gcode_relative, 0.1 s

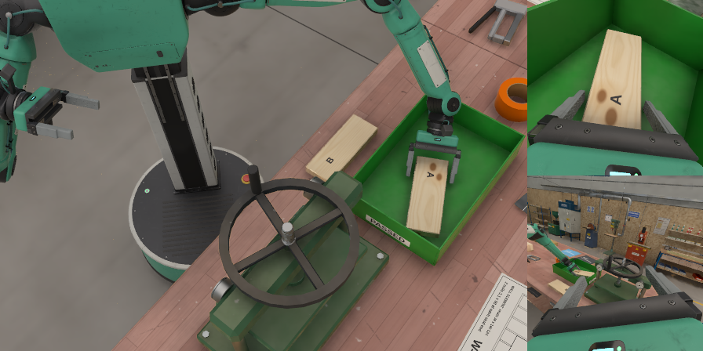R 459 -56 512, 34 94 -7, 88 -29 36, 110. L 385 767 -16, 69 -24 -69, -32 -95 1, 110. Camera 1297 342 1530, -53 -2 -84, 9 99 -8

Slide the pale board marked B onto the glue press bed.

T2 G91 G1 X-3.5 Y1.0 Z9.0
